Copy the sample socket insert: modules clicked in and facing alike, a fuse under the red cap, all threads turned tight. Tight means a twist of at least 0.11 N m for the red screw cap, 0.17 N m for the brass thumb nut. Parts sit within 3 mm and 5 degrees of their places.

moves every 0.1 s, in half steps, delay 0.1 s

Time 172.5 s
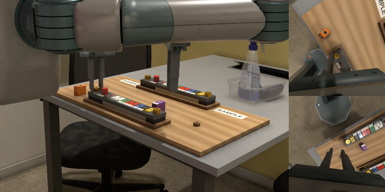C518 R524584536500600500488500599034e567521463 L458607605500600500598500520024e391527655

L499500499500648500500
L499500499500648500500e504492502
L500500497500650500500
L500500497500642500500
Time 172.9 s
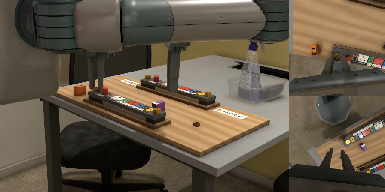C518 R524584536500600500488500599034e567521463 L458607605500600500580500440024e391526655

L500498497500618500500
L500498497499586499500
L500498497499550499500
L499498499499524499493
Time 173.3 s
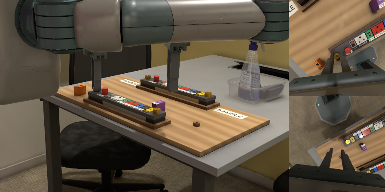C518 R524584536500600500488500599034e567521463 L458607605500600500527500404024e391525655

L499498499500508500504e504492499
hold
hold
hold
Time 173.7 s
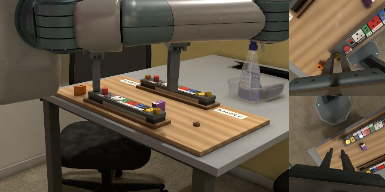C518 R524584536500600500488500599034e567521463 L458607605500600500522500402024e391524655

hold
L500498497501502499535
hold
hold
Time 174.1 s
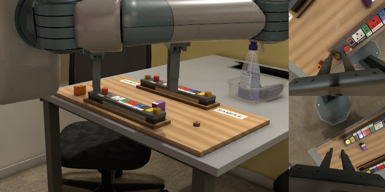C518 R524584536500600500488500599034e567521463 L458607605500600500521500402059e392524655

L499498499500500500500
L497494500
L497484500
L493466507
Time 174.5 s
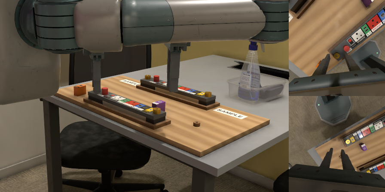C518 R524584536500600500488500599034e567521463 L458606605500600500521500402059e391524655

L483440520
L470416535
L461396546
L460392545500500500506
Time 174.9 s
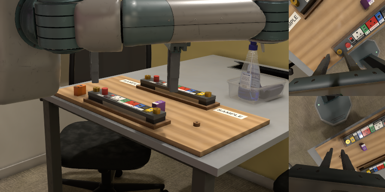C518 R524584536500600500488500599034e567521463 L454594610501600500521500402059e383518655

L469400534
L482422519
L494450508
L499476501
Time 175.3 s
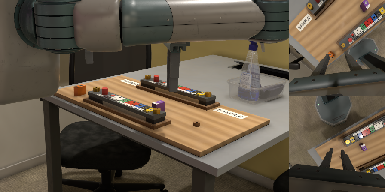C518 R523584536500600500488500599034e567521463 L450580615501600500521500402065e375513654

hold
hold
hold
hold
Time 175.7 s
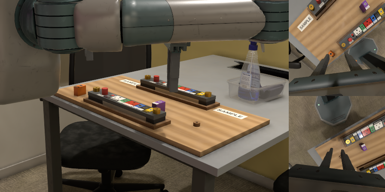C518 R523584536500600500488500599034e567521463 L450579615500600500521500402065e375512654

hold
hold
hold
hold
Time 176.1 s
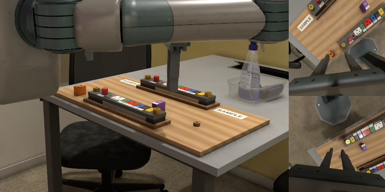C518 R524584536500600500488500599034e567521463 L450579615500600500521500402065e375512654

hold
hold
hold
hold
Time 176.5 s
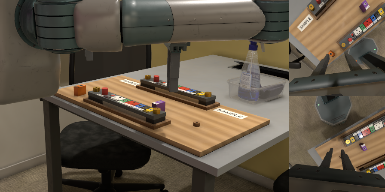C518 R523584536500600500488500599034e567521463 L450579615500600500521500402065e375512654

done
